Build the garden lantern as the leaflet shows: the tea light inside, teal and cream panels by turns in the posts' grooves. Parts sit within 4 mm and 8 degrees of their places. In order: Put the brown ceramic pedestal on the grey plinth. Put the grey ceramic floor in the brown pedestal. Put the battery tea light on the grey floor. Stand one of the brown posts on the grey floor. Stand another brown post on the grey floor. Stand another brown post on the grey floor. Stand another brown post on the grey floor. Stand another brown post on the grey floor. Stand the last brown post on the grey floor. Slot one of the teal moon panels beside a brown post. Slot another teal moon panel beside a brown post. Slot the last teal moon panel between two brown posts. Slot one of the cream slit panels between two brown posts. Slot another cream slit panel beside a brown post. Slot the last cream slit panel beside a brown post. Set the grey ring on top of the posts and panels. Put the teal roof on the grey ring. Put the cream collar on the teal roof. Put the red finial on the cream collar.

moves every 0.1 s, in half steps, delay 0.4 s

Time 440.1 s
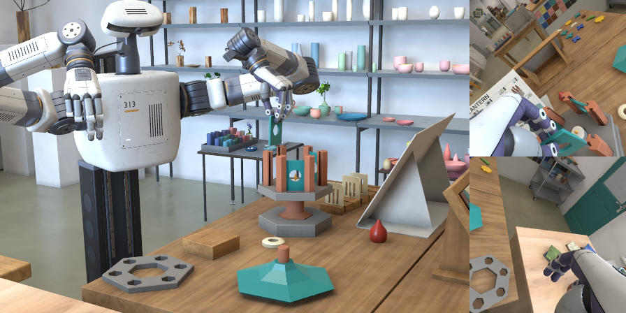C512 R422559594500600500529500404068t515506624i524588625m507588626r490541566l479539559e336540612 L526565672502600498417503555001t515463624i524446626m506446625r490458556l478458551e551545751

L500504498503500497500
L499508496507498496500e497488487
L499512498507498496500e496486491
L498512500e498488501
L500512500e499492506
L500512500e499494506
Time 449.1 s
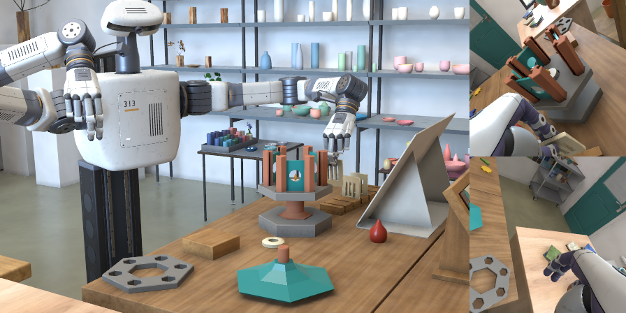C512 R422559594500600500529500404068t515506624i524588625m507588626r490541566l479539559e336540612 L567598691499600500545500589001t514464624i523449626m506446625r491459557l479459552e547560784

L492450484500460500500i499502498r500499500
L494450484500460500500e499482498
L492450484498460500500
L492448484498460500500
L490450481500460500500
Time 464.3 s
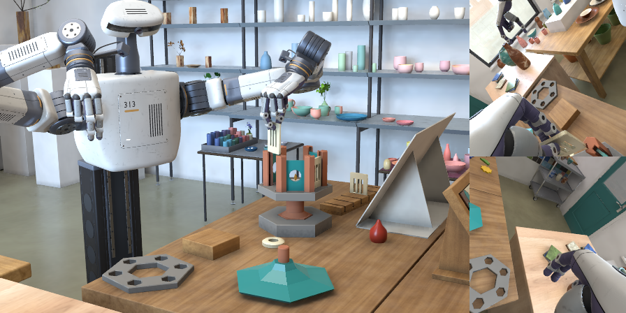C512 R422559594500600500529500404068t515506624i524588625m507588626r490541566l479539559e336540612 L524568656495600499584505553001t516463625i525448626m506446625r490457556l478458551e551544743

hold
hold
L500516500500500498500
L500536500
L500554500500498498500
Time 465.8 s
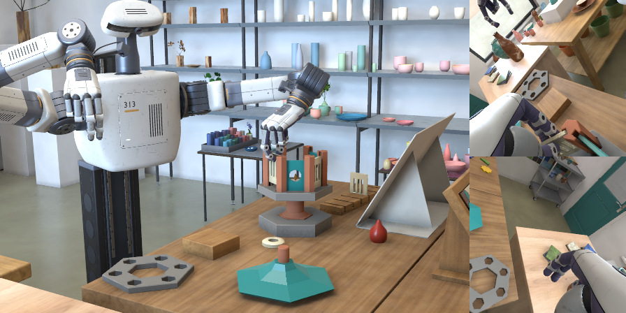C512 R422559594500600500529500404068t515506624i524588625m507588626r490541566l479539559e336540612 L524589656496600500584503554001t516463625i525448626m506446625r490457556l478458551e552552746

hold
Lt502493498i498505498m500502499
L500498500t500501500i500501500m499500500
L500496500t500502500i500498500m500498500
L500490500t500504500i500496500m500496500
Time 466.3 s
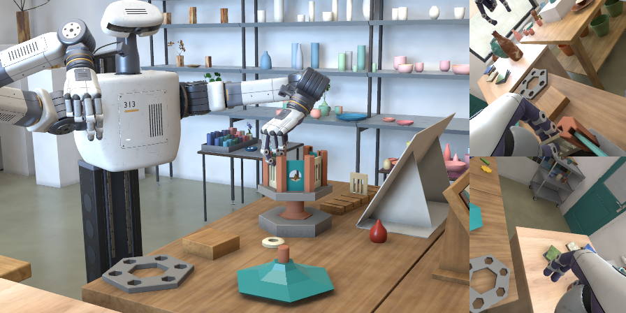C512 R422559594500600500529500404068t515506624i524588625m507588626r490541566l479539559e336540612 L524591656496600500584503554002t516463625i525448626m506445625r490457556l478458551e552553746

L500478500t500510500i501487499m500489500r500501502l500501501
L502462500i500485499m500490500r500502504l501503503
L506442508t500505499i499490499r500501503l501502505
L517428516500498500500r500501506l500501503e497472512
L541434541500496500500t500499500l500500502e498472533
L566454566500494498500r500501505l500500502
L583478582500490498500r500500502
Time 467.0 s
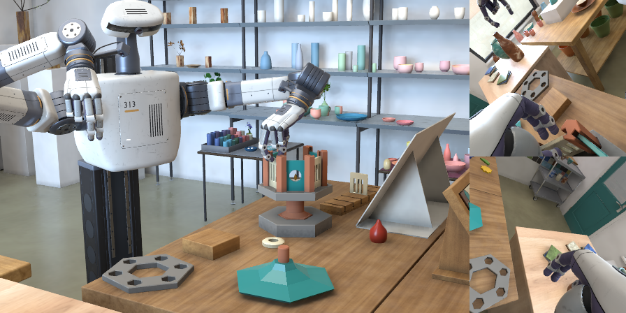C512 R422559594500600500529500404068t515506624i524588625m507588626r490541566l479539559e336540612 L524587656496600500584503554021t515472625i525437625m506436625r490458558l478460552e552552746

L590492586500490498500r500500502
L588500586502490500500l500500502
L586504583502490499500e491510568
L583518582502488499500e490512564
L579532580500488498500l501500501e489516559
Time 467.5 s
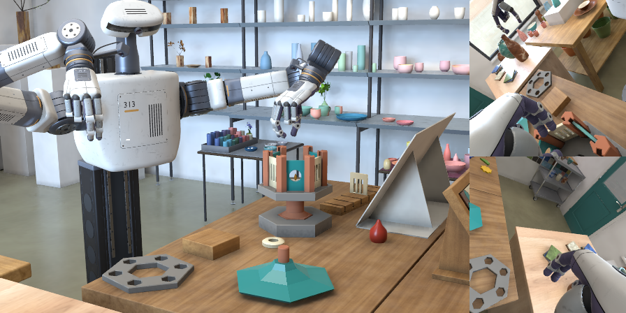C512 R421559594500600500529500404068t515506624i524588625m507588626r490541566l479539559e336540612 L535574667497600499582503558025t515473625i524433625m506433625r490460565l478461557e552548756

L576552575500488498500e488522557
L573564572500490498500e487522552
L571570569500490498500
L569570569500488498500
L571570569500488498500
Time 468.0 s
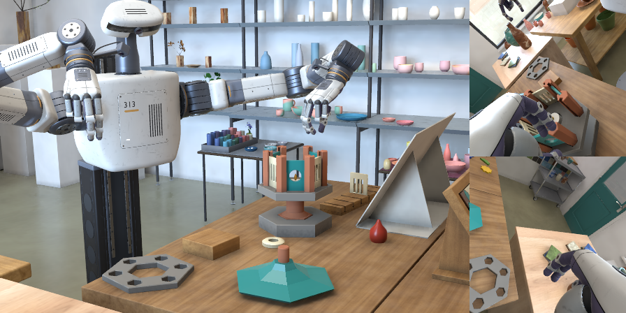C512 R421559594500600500529500404068t515506624i524588625m507588626r490541566l479539559e336540612 L556577688498600500576502565025t515473625i524433625m506433625r490460566l478461559e550552773

L571570569502488499500
L568566566502490499500
L560560558500492498500
L551552550
L541542541500498498500
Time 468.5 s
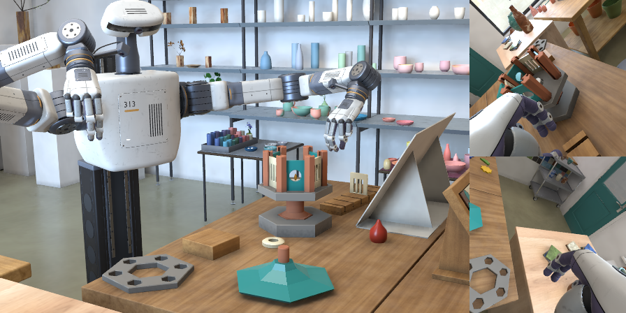C512 R422559594500600500529500404068t515506624i524588625m507588626r490541566l479539559e336540612 L574593706499600499569501572025t515473625i524433625m506433625r490460566l479461559e546558784

L532532531
L523522522500498498500
L512510511
hold
L500500500
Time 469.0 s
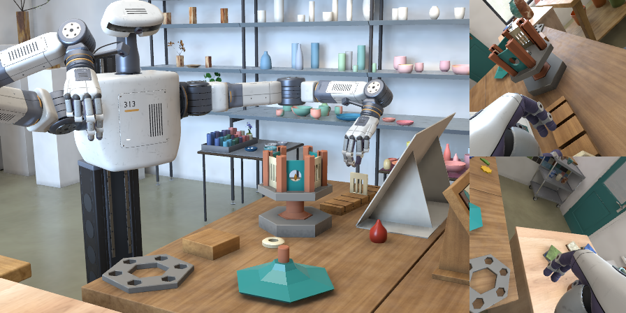C512 R422559594500600500529500404068t515506624i524588625m507588626r490541566l479539559e336540612 L589607720499600500565500576025t515473625i524433625m506433625r490460566l479461559e545561787

hold
hold
L500514500t500494500i500504501m500504501
L500526500
L500534500502500500500i500505500m500505500
L500530498t500495500i500507500m500506500
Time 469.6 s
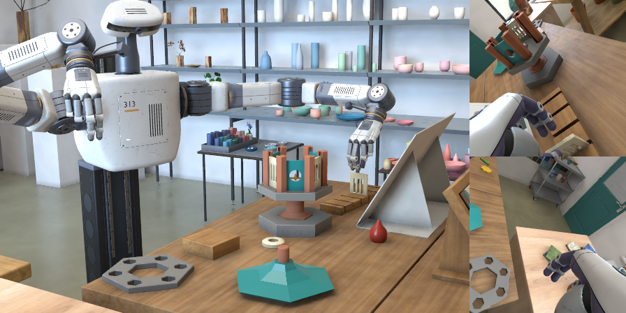C512 R422559594500600500529500404068t515506624i524588625m507588626r490541566l479539559e336540612 L592610723500600500564500577025t515473625i524433625m506433625r490460566l479461559e546561787

L500526500t500495500i500506500m500506500
L500516500t500495500i500506500m500505500
L500510500t500495500i500507500m500506500
Lt500495500i500507500m500506500
Lt500498499i499502499m500501499
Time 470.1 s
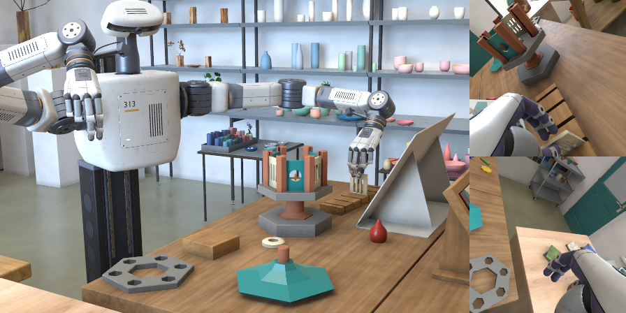C512 R422559594500600500529500404068t515506624i524588625m507588626r490541566l479539559e336540612 L592617723500600501564499577011t515466625i524440626m506440626r490460566l479461559e546562786

Lt500493497i499503498m500501498r500500499
L500502500t501488495i498504497m500503497r500500497l500500498
Lt501486495i499506497m500505497
Lt501488496r500500497l501500497
Lr500500497
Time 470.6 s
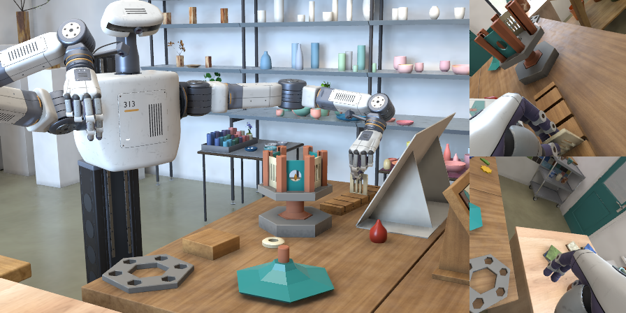C512 R421559594500600500529500404068t515506624i524588625m507588626r490541566l479539559e336540612 L592618723500600501564499577003t515463625i524446626m506445626r490460566l479461559e546563786

Lr500500497l501499498
L500492502r500500497l500500498
L500478502
L495460497r500500497l500500498
Re500502500 L486442488500498500500e496482507
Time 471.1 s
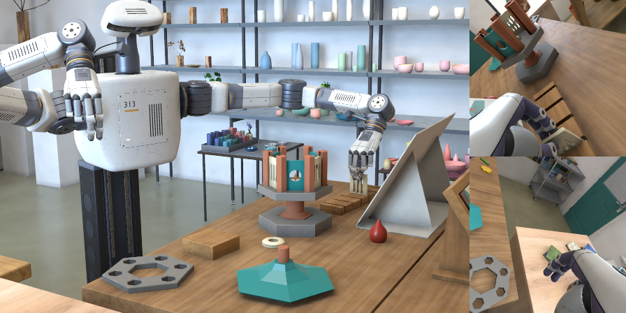C512 R422559594500600500529500404068t515506624i524588625m507588626r490541566l479539559e336540612 L592618723500600501564499577001t515461624i525445625m507445625r490460562l479461556e546563786

L473430477500492500500
L456422462500488502500i498506498r499499498l500499498
L444422453500482502500
L439420448498478501500
L439422448498474501500t502489496r500498499l500499499
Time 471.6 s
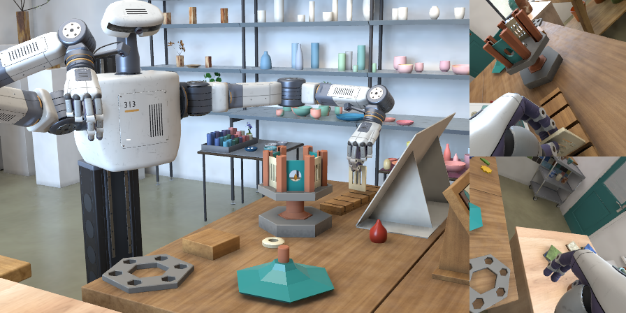C512 R422559594500600500529500404068t515506624i524588625m507588626r490541566l479539559e336540612 L590610721500600501563499577001t515461624i525445625m507445625r491460558l479460553e545561787

L438422450497474503500
L436422449499474504500
L437424447500474502500
L437424447498474501500
L439424448498474501500
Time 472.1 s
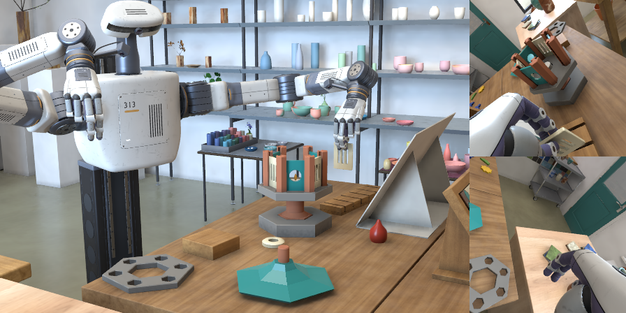C512 R422559594500600500529500404068t515506624i524588625m507588626r490541566l479539559e336540612 L576590710499600500549501587001t515461624i524445626m507445625r490458556l478459551e543558791

L437428447497474503500
L432434442497474503500e511476472
L432454444498476501500e509472473
L432476444500482502500
L438498450500486502500
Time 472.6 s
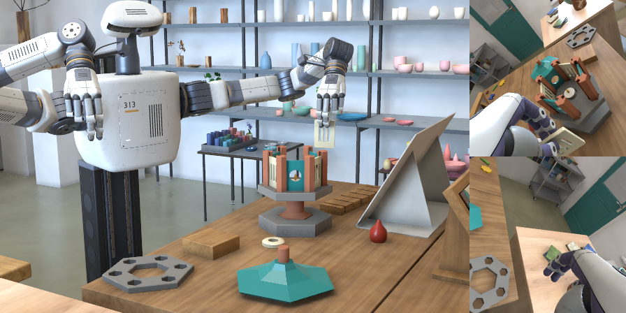C512 R422559594500600500529500404068t515506624i524588625m507588626r490541566l479539559e336540612 L561571697498600498528502596001t516461624i524445626m507445625r490457556l478459551e544556790

L449508458500490502500
L463512468
L473510477498498500500
L483508485498498500500
L491502494
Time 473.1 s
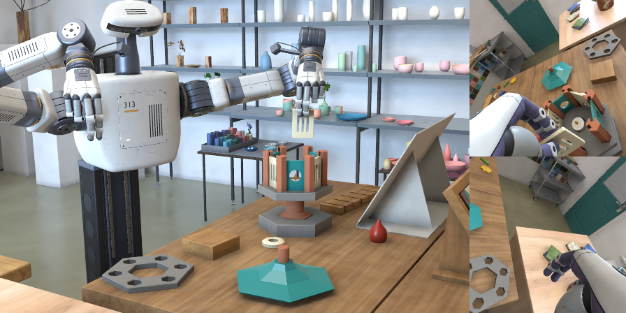C512 R421559594500600500529500404068t515506624i524588625m507588626r490541566l479539559e336540612 L544564683497600497512503599001t516461624i524445626m507445625r490457556l478459551e546550783

L498500500
hold
hold
L500502500
L500508498502498499500
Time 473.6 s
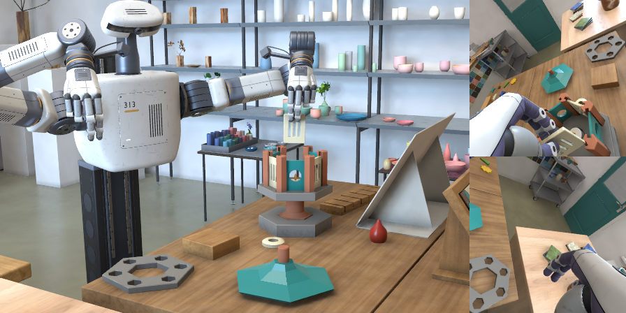C512 R422559594500600500529500404068t515506624i524588625m507588626r490541566l479539559e336540612 L539566679498600496510504599001t516461624i524445626m507445625r490457556l478459551e547550780

L500512498503496497500
L500512500
L500512500
L500512500
L500512500
L500510500
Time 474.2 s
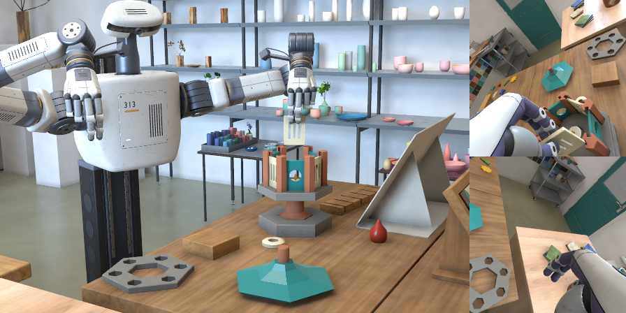C512 R422559594500600500529500404068t515506624i524588625m507588626r490541566l479539559e336540612 L539567678499600497508503600001t516461624i524445626m507445625r490457556l478459551e548550780

hold
hold
hold
L500516500502500499500
L500534500
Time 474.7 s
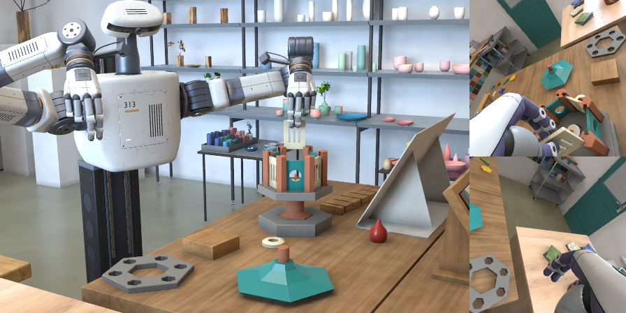C512 R422559594500600500529500404068t515506624i524588625m507588626r490541566l479539559e336540612 L539570678499600497508503600001t516461624i524445626m507445625r490457556l478459551e547551780

L500552500
L500560500
L500562502
L500558502
L500548500
L500538500
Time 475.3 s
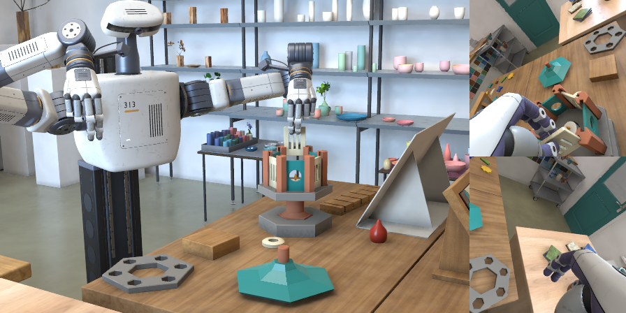C512 R422559594500600500529500404068t515506624i524588625m507588626r490541566l479539559e336540612 L539576678500600498508502600001t516461624i524445626m507445625r490457556l478459551e547552781

L500524500
L500516500
hold
L500502500
hold
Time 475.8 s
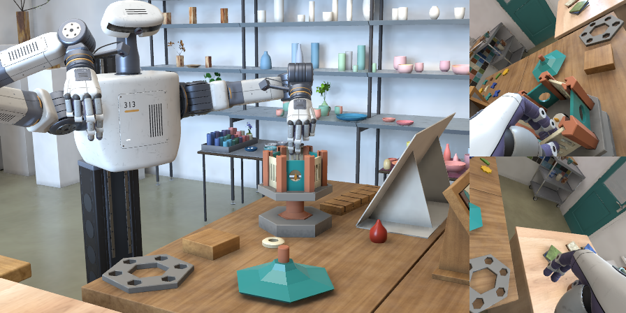C512 R422559594500600500529500404068t515506624i524588625m507588626r490541566l479539559e336540612 L539589679500600498508502600001t516461624i524445626m507445625r490457556l478459551e547556784

hold
Lt501494498i499503499m499503499
L500498500t500501500i500501500m500501500
L500494500t500502500i500498500m500498500
L500490500t500504500i500496500m501496500
L500480500t500510500i500488500m500489500r500501502l500501501
L499468498t500522500i500480500m500478500r500503503l501502505e501486496
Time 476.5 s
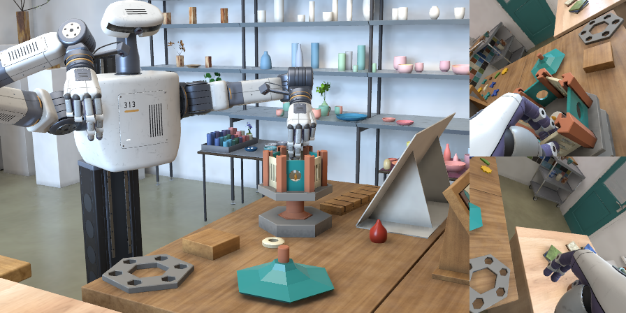C512 R422559594500600500529500404068t515506624i524588625m507588626r490541566l479539559e336540612 L539591679500600498508502600002t516461624i524445626m507445625r490457556l478459551e546557784

L488452491500498500500t500529500i500472499m499475500r500502506l500501504
L475442477i500478499m500479500r500501504l500501503
L449452456500498500500m500488500r500500503l500501504
L429472437500496500500r500500502l501501504
L416488425500494500500r500500502l501500504
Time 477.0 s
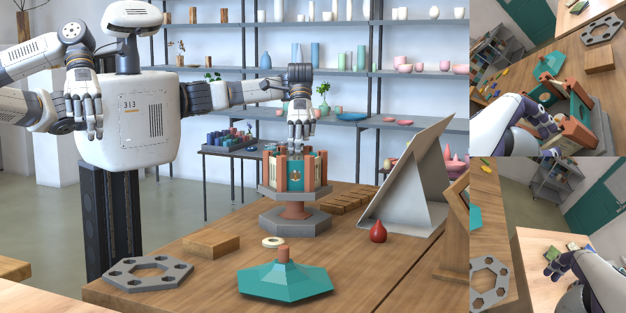C512 R422559594500600500529500404068t515506624i524588625m507588626r490541566l479539559e336540612 L539587679500600498508502600025t515473624i524433626m507433625r490459558l478460552e547555784

L412496422500492500500r500500502e513462406
L412506424500492500500r500500502
L415518429500492500500r500500502
L418534430500492500500
L422548433500490500500r500500501
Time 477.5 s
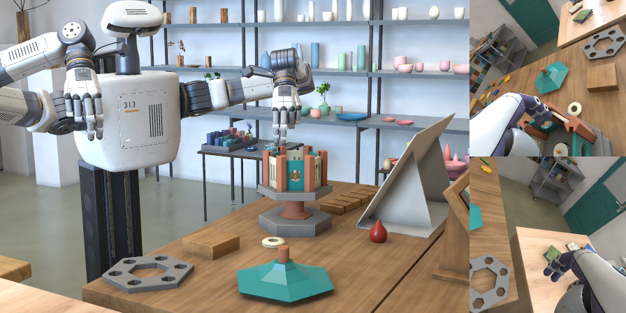C512 R422559594500600500529500404068t515506624i524588625m507588626r490541566l479539559e336540612 L526578667500600498505502600069t515495624i524411625m507412625r490460563l479461559e550549769

L424556434500490500500e488496398
L423558436500492500500e479496394
L425558436500492500500e473502394
L425558436500490500500e467512393
L425558436500490500500e461518393
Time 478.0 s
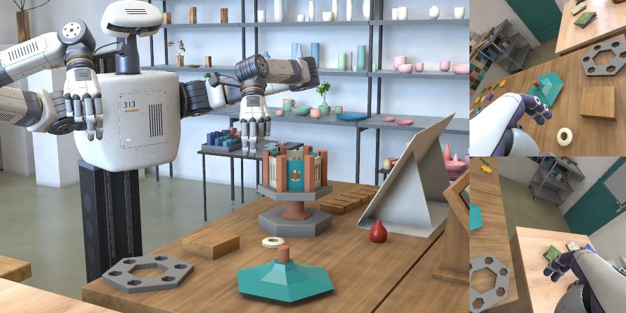C512 R422559594500600500529500404068t515506624i524588625m507588626r490541566l479539559e336540612 L505584649500600499497501600069t515496624i524411625m507412625r490460566l479461560e551543744

L426556434500490500500e454520396
L424558434500490500500e447526398
L425558436500492500500e441530405
L423558436500492500500e436534410
L425558436500492500500e429536414
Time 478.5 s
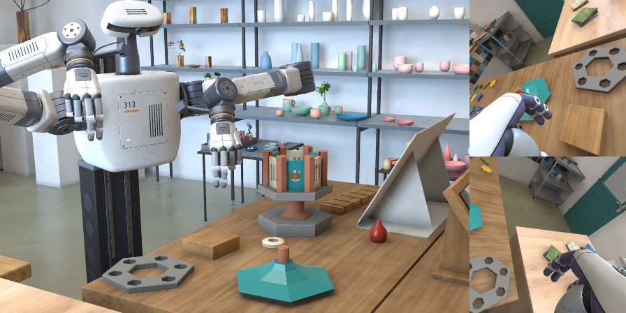C512 R422559594500600500529500404068t515506624i524588625m507588626r490541566l479539559e336540612 L487598633500600500489501599069t515496624i524411625m507412625r490460566l479461560e543544717

L424556434498490500500e427536422
L427556436498492500500e423536429
L432552442500494500500e426544440
Re500502500 L437548447500496500500e434562453
L448540454498496500500e441572465
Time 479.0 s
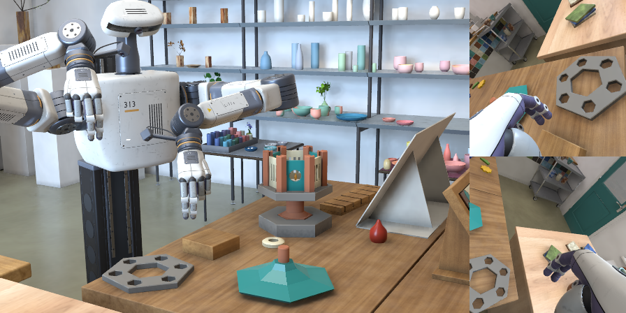C512 R422559594500600500529500404068t515506624i524588625m507588626r490541566l479539559e336540612 L468613617500600501482499598069t515496624i524411625m507412625r490460566l479461560e528552693

L456534462e451564475
L468524471e463548484
L478518480e475534492
L488508489500498502500e486520497
hold
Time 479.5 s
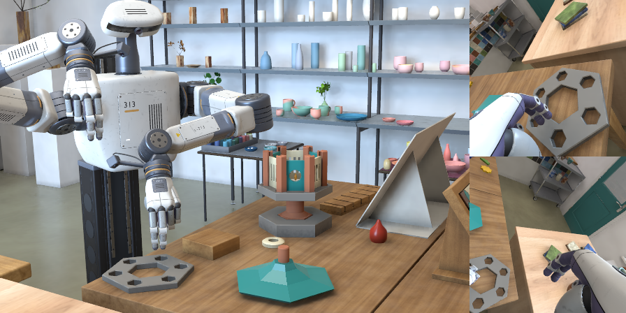C512 R422559594500600500529500404068t515506624i524588625m507588626r490541566l479539559e336540612 L451625602500600501477499597069t515496624i524411625m507412625r490460566l479461560e510565678

L500500500500500500500
hold
hold
L498510501t500494500i500507500m500505500
L498520501e499524504
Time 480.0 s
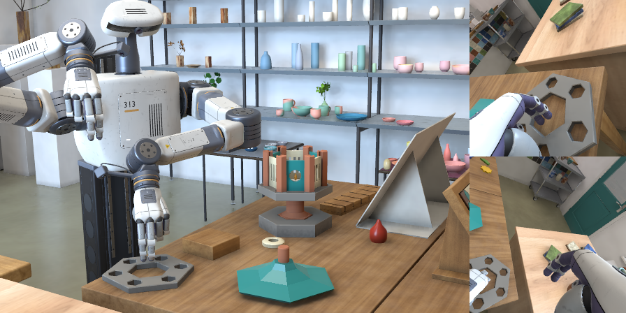C512 R422559594500600500529500404068t515506624i524588625m507588626r490541566l479539559e336540612 L446629598500600500475500597069t515496624i524411625m507412625r490460566l479461560e504573676

L498528501500502500500t500494500i500506500m500505500e497538505
L500528500t500495500i500506500m500505500e500538508
L500520500t499496500m500505500e497530505
L500514500t499496500i500505500m500505500e497526505
L500508500t500496500i500505500m500505500
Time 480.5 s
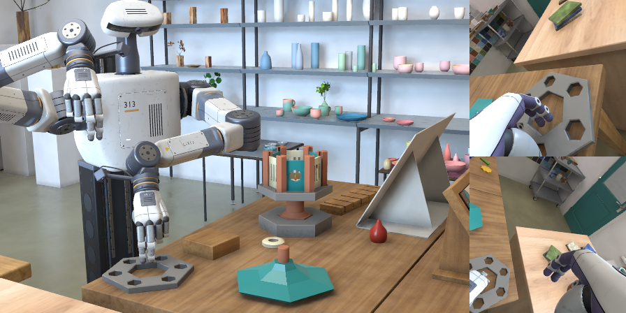C512 R422559594500600500529500404068t515506624i524588625m507588626r490541566l479539559e336540612 L446631598500600500476500597059t516491624i524417625m507416625r490460566l479461560e504574676

Lt500496500i499500500m500505500
Lt500496500m500505500
L500502502500500500500t500501500i499500500m500501500
Lt501484497i499509499m499508498r500500499l500500499
Lt503467491i499518497m499516495r500500497l500500497
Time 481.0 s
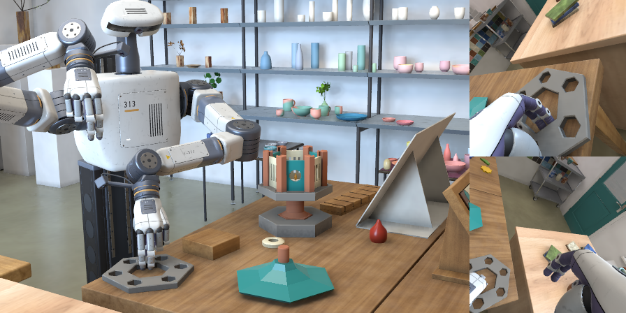C512 R422559594500600500529500404068t515506624i524588625m507588626r490541566l479539559e336540612 L446635598500600500477500597047t515485624i524423625m507422625r490460566l479461560e503581677

Lt504456483i498524494m499523491l501500497
Lm499522492r500500497
Lt505456483i498525494m499524492r500500497l501499498
Ll500500498
Lr500500497l500500498
Lm500524491r500500497l500500498e501486496
Le502466492
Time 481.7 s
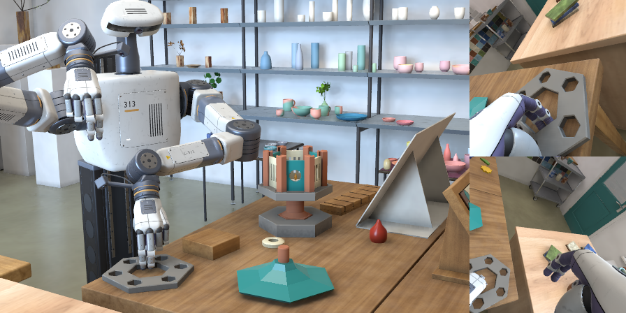C512 R422559594500600500529500404068t515506624i524588625m507588626r490541566l479539559e336540612 L446635598500600500477500597041t515481624i523424625m506424625r490460562l479461557e503581678

Lr500499498l500499498e499448487
Le495442486
Le493444488
Lr499499499l500499498
hold
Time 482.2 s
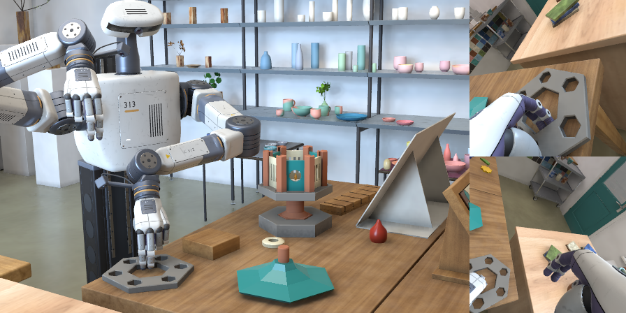C512 R422559594500600500529500404068t515506624i524588625m507588626r490541566l479539559e336540612 L446635598500600500477500597041t515481624i524425625m507425625r490460558l479460554e503578677

hold
L500488502r500499499e502506500
L500472502e507510504
L507444506e520514511
L517424515498502500500e529512516
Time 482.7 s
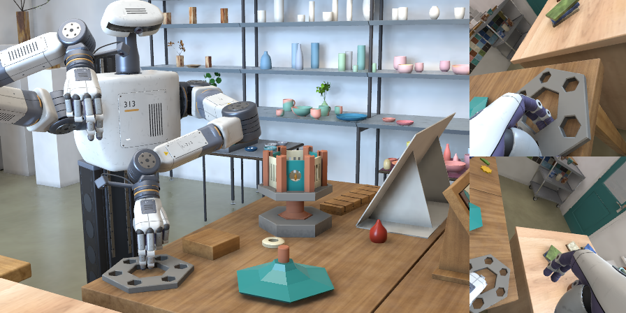C512 R422559594500600500529500404068t515506624i524588625m507588626r490541566l479539559e336540612 L446635598500600500476500597041t515481624i524425625m507425625r490459557l478459551e503568675

L538408530496504499500e551502527
L552410546496506499500
L568418556496506499500
L573428564498508500500
L574432566498508500500
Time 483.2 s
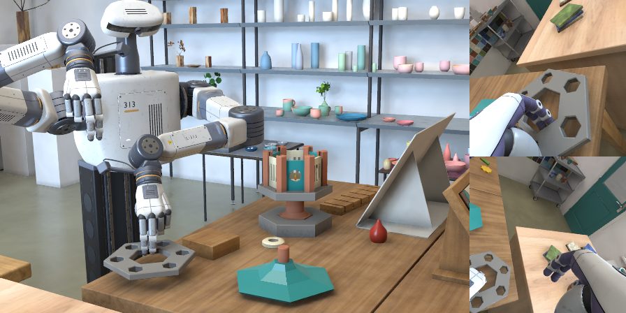C512 R422559594500600501529500404068t515506624i524588625m507588626r490541566l479539559e336540612 L448625600500600501477499597041t515481624i524425626m507425625r490458556l478459551e506571677

L576434566496508499500e579464571
L574434566496508499500e576464577
L574434566496510499500e570468583
L574432566498510500500e563472586
L577434564498510500500e556474588
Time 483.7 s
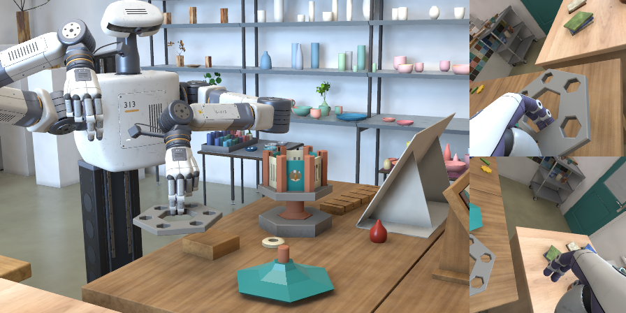C512 R422559594500600501529500404068t515506624i524588625m507588626r490541566l479539559e336540612 L465607615500600500483500599041t515481624i524425626m507425625r490458556l478459551e525566689

L576434566498510501500e552476596
L576434566496510501500e547478600
L578438569496508499500e540482603
L580444569496508499500e534488605
L582456570496508499500e528496610
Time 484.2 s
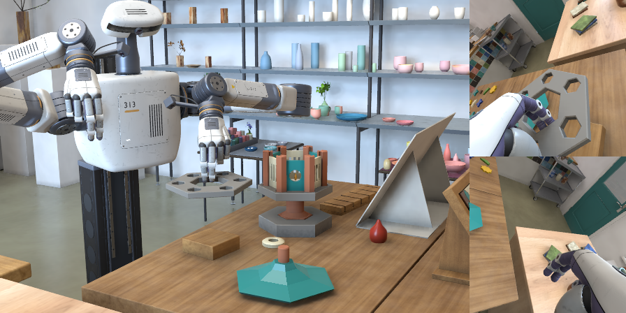C512 R422559594500600500529500404068t515506624i524588625m507588626r490541566l479539559e336540612 L484591631500600498491502600041t515481624i524425626m507425625r490458556l478459551e541559709

L585468573496510501500
L586482575498510501500
L588490578498508500500
L586496577496508499500
L586500575496508499500
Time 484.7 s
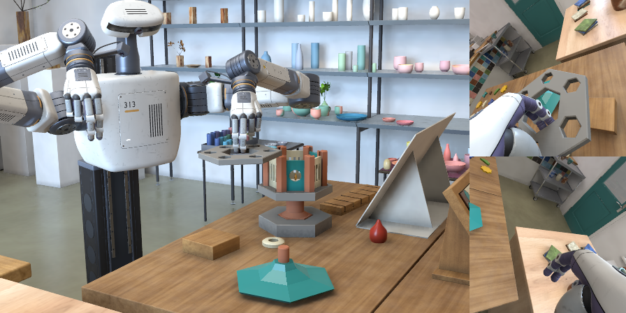C512 R422559594500600501529500404068t515506624i524588625m507588626r490541566l479539559e336540612 L504578648500600496499504600041t515481624i524425626m507425625r490458556l478459551e551555735

L582502570
L571504563498504500500
L557506551
L548506541498502501500
L535508532t506456482r500499500
